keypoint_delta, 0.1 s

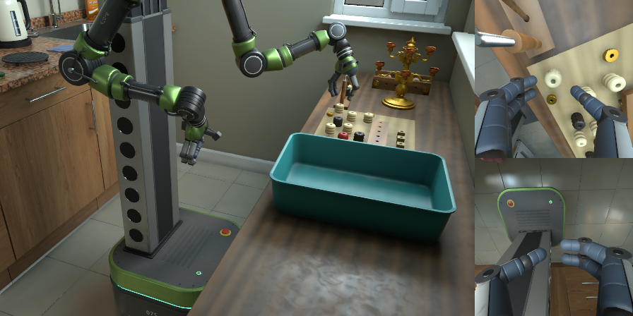R -126 634 1190, -12 99 3, -29 -1 -96, 19, tips 0 -19 130, 12 18 131, -12 17 130. L 432 533 1591, 0 100 0, 67 0 -74, 52, tips 0 35 145, 12 -34 146, -12 -35 147. Base. Camera 1376, 1 46 89, 100 -3 0

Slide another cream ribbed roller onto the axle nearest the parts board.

R500500500501500505499500496t500500500i500500499m500500500 L500514497498500499502500502t500500500i500500500m500500499 B500500500
